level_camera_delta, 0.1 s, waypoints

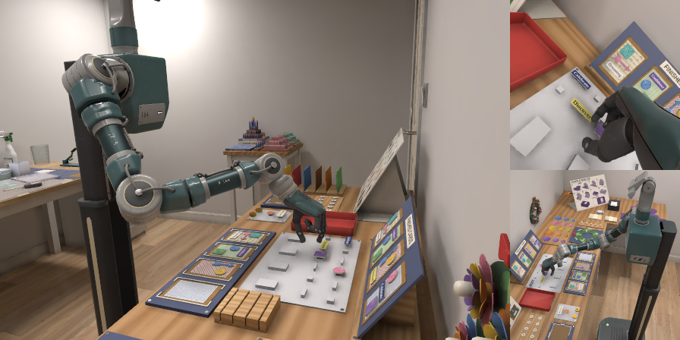R 134 385 901, 2 100 -1, 99 -2 -15, 15, tips 15 26 125, 15 68 126, 7 43 74, -10 40 66, -22 39 59. Base. Camera 420, -1 21 98, 100 4 0

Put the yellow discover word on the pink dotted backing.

R527501511500517498501t500500500i500501500m500500499r500500500l500500500 B499500500
